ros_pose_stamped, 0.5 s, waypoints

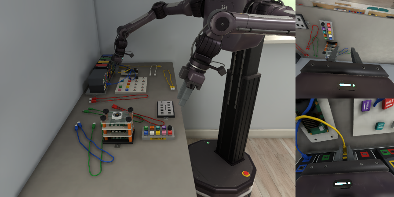R 482 -596 44, 21 -11 -97, 50 87 1, 11. L 555 293 249, 34 -17 -93, 47 88 1, 40. Base. Camera 989 882 640, -40 -79 -47, -88 47 -3
right_pose: {position: {x: 0.4816, y: -0.5958, z: 0.0441}, orientation: {x: 0.258, y: 0.959, z: -0.026, w: 0.117}}
right_gripper: {position: 0.0112}
left_pose: {position: {x: 0.5550, y: 0.2925, z: 0.2491}, orientation: {x: 0.239, y: 0.952, z: -0.043, w: 0.187}}
left_gripper: {position: 0.0402}
base: {forward: 0.0000, left: 0.0000, turn_left: 0.000}

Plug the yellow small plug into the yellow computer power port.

right_pose: {position: {x: 0.4843, y: -0.5989, z: 0.0460}, orientation: {x: 0.257, y: 0.959, z: -0.031, w: 0.115}}
right_gripper: {position: 0.0000}
left_pose: {position: {x: 0.5551, y: 0.2926, z: 0.2490}, orientation: {x: 0.239, y: 0.952, z: -0.044, w: 0.187}}
